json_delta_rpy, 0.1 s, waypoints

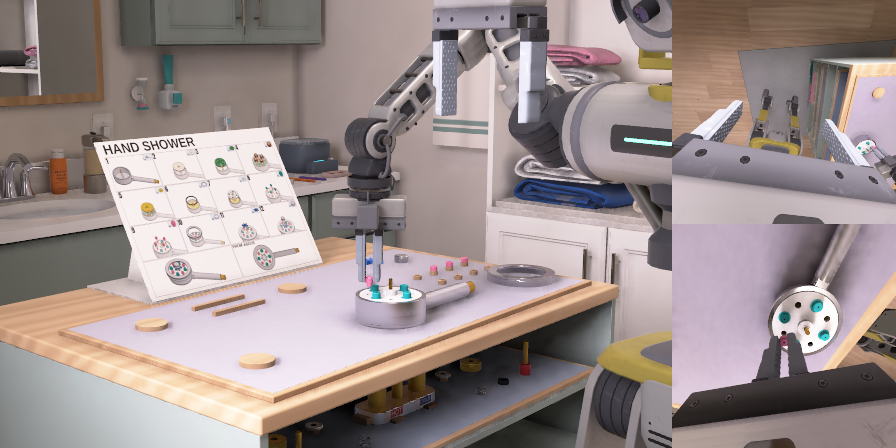R 174 -478 84, 0 0 -100, -78 63 0, 11. L 401 44 377, 0 0 -100, 0 -100 0, 110. Base. Camera 1066 803 442, -54 -83 -18, -84 54 0

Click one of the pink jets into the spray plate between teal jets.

{"right": {"position": {"x": -0.3, "y": -0.8, "z": -9.6}, "grip": 0.00}, "left": {"position": {"x": -0.1, "y": 0.0, "z": 0.0}}}
